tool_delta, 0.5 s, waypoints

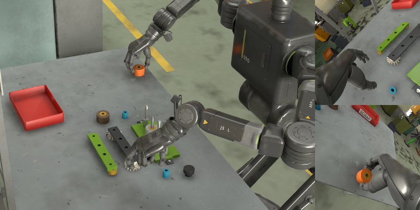R -17 1079 1824, 0 100 0, -94 0 -34, 40, tips 15 16 125, 24 72 126, 7 72 126, -10 40 66, -22 39 59. L 25 1020 1177, -3 100 6, 99 2 16, 71, tips 15 -4 125, 23 -90 125, 6 -90 125, -10 -40 66, -22 -39 59. Base. Camera 1106, 3 57 82, 100 -6 0

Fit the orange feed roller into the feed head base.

R502501450500500500482t504539487i498481494m499482492r500500495l501501497 L500500500500500500501t500501500i500500500m500500500r500500500l500500499 B500500500
